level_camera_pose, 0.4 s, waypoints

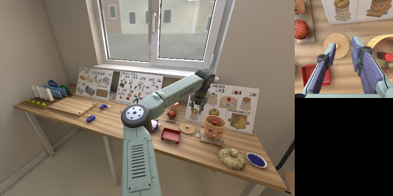R 297 399 605, 17 92 35, 90 0 -44, 32. Base. Head 20 28. Camera 574, 0 47 88, 100 0 0
R574600401517592535590500456032 B500500500 E500500

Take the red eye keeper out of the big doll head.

R593598387521589541589500455035 E499500
